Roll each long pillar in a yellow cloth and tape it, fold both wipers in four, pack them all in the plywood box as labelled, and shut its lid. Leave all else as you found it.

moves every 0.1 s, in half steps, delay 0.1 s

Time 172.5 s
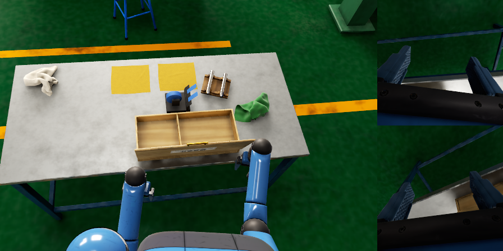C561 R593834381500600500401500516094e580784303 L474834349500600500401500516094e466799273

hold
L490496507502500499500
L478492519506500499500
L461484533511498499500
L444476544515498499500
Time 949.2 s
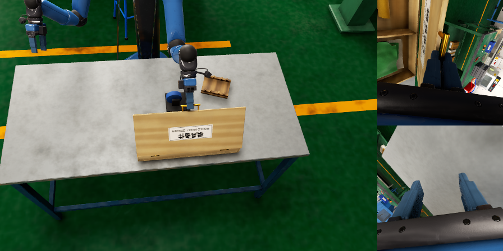C561 R338819526500579439527559576061e371834603 L525795436508569428509427432008e510812535

L497528536512500501500
L498528535512500501500
L498530535512500501500
L499532532512500501500
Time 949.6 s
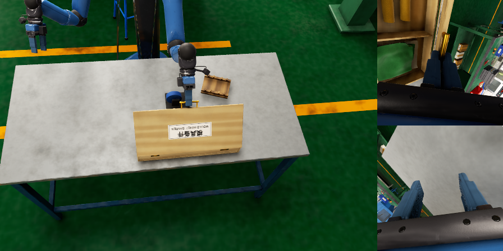C561 R338819526500579439527559576061e371834603 L524802444508575434509433426008e510815538

L498534530512500501500
L498534530512500501500
L497536529512500501500
L498536526512500501500
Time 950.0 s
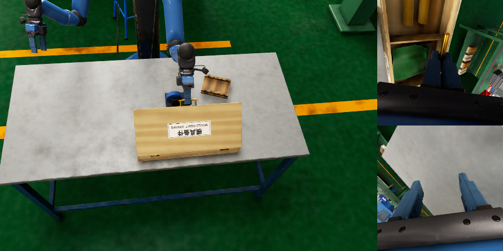C561 R338819526500579439527559576061e371834603 L523809451507580440510440421008e509819542

L500536525512500501500
L500530521510500501500
L500520513507500501500
L501510506
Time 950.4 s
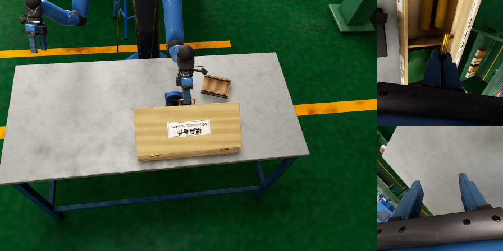C561 R338820526500579439527559576061e371834603 L522816456506584447510446416008e509821545

L501504502
hold
hold
L502506504503500501500
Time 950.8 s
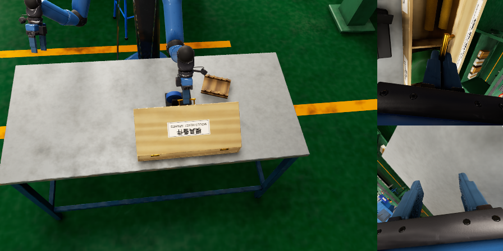C561 R338819526500579439527559576061e371834603 L522817456506585447510447416008e509822545

L500514509504500500500
L500524513507500501500
L500532516512500501500
L500534516514500501500
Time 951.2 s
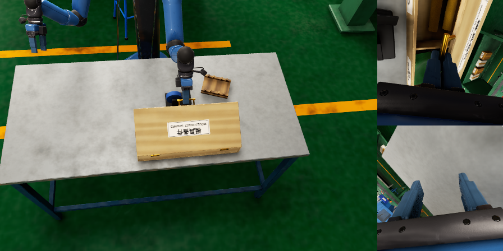C561 R338819526500579439527559576061e371834603 L522821459506587451511451414007e509823546

L500536516513500502500
L500536513513500502500
L500536513514500501500
L501534511514500501500
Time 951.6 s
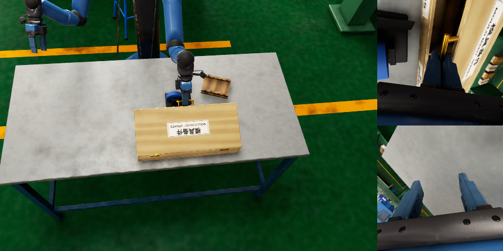C561 R338819526500579439527559576061e371834603 L521829462504592460511460409008e508824548

L500536509512500501500
L499536507512500501500
L501536506512500501500
L502528504510500501500
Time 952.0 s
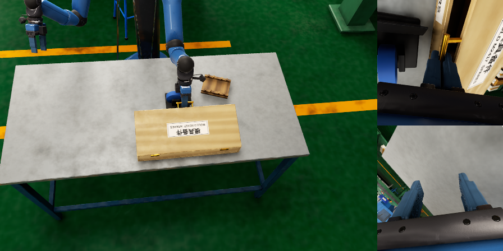C561 R338819526500579439527559576061e371834603 L521837464504595469512469406008e508825549

L501520502507500501500
L502510499
hold
hold
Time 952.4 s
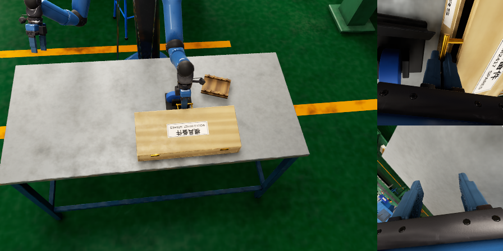C561 R338819526500579439527559576061e371834603 L521841465503596474512474404008e508825549

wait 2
L501500497
L502504499500500500500
L502506499
L502506499503500501500
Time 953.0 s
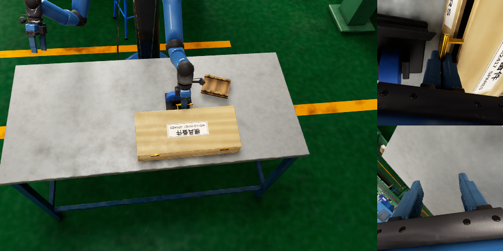C561 R338819526500579439527559576061e371834603 L521842465503597474512474404008e508825549

L502506499
L502506499502500499500
L502508499502500499500
L502508499
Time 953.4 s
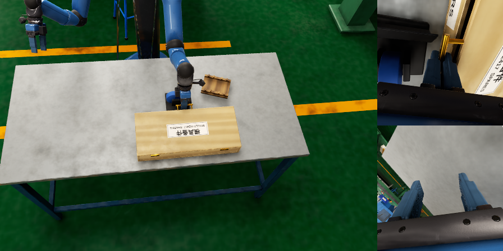C561 R338819526500579439527559576061e371834603 L521844466503597476512476404008e508825549

L502506499503502501500
L501506497
L501506497502500499500
L501506497
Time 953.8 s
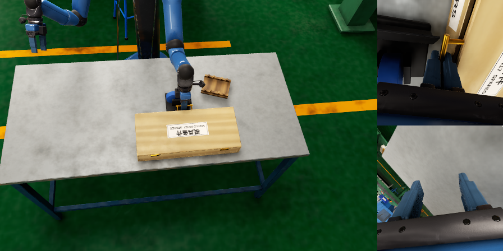C561 R338819526500579439527559576061e371834603 L521846466502597478512478403008e508825549

L501506497
L501508497
L501508497502502499500
L501506497
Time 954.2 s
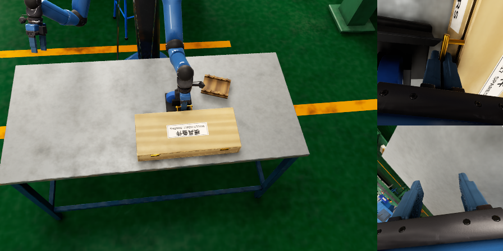C561 R338819526500579439527559576061e371834603 L521848466503598479512479403008e508825549

L503504496500500500500
L503506496500500500500
L503506496
L503506496
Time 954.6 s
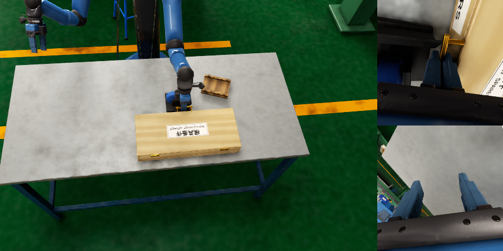C561 R338819526500579438527559576061e371834603 L521849466502598479512479403008e508825549

L503508496
L501500497
hold
hold
hold
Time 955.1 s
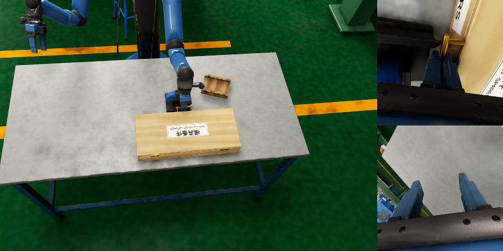C561 R338820526500579439527559576061e371834603 L521849466502598480512479403008e508825549

hold
hold
L500500500500500500500
hold
hold
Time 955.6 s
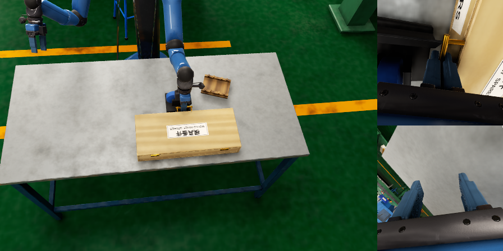C561 R338819526500579439527559576061e371834603 L521849466502598480512479403008e508825549

hold
L500498500
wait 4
L500500500500500500510
L500500500500500500509
hold
hold
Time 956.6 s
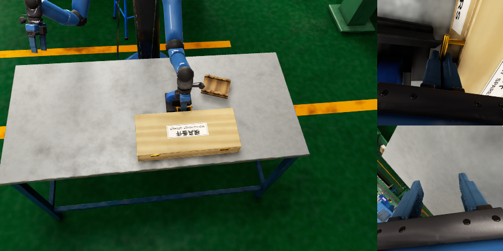C561 R338819526500579439527559576061e371834603 L521849466502598480512479403017e508825549

hold
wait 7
L501486502497500499500
L501470502493502499500
L500452504487502498500
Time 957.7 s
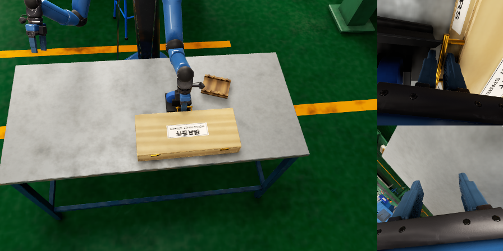C561 R338819526500579439527559576061e371834603 L521847466503598478512478403017e508825550

L501438506483500498500
L500432504478500498500
L502434504476500497515
L505438504476500497500
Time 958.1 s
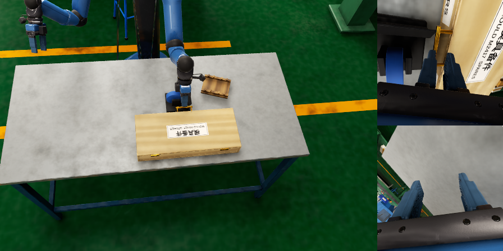C561 R338819526500579439527559576061e371834603 L521833467504593464511464407017e508827551

L508440507476500497529
L514442509476500497500
L516446509474500498526
L520450512474500498500
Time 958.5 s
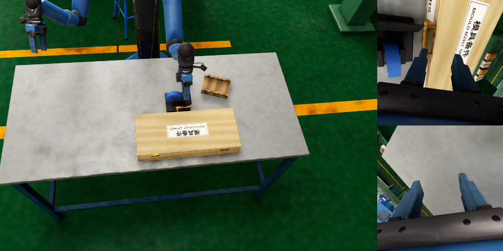C561 R338819526500579439527559576061e371834603 L523820469506585447510447416053e509828554

L524452514476500497514
L528452519478500496500
L537456526478500496514
L543460529478500498500
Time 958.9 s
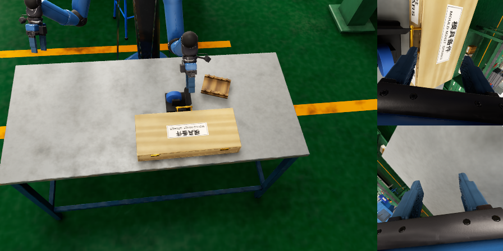C561 R338819526500579439527559576061e371834603 L529810472508573433508432427080e512831559

L547464532478500498507
L541472530481500499500
L530480522487500498500
L516490512495500498500
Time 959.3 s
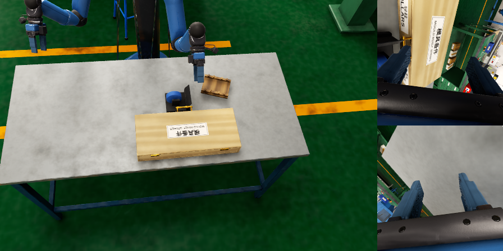C561 R338819526500579439527559576061e371834603 L538803479509563422507422438094e516833565

hold
hold
hold
hold
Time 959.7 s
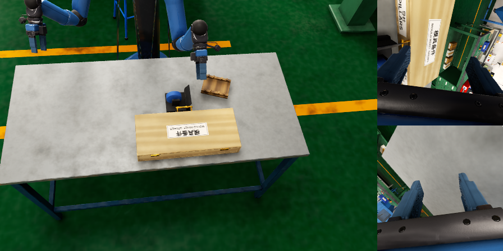C561 R338819526500579439527559576061e371834603 L539802480509561422507421439094e516833565

hold
hold
hold
hold
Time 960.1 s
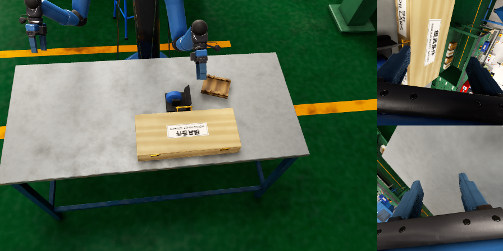C561 R338819526500579439527559576061e371834603 L539802480509561422507421439094e516833565

hold
hold
hold
hold
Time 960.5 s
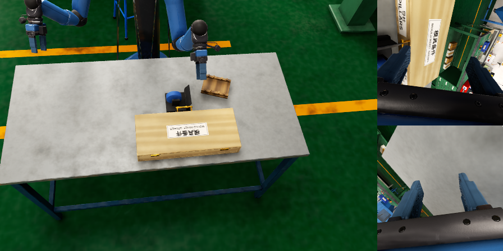C561 R338819526500579439527559576061e371834603 L539802480509561422507421439094e516833565

done
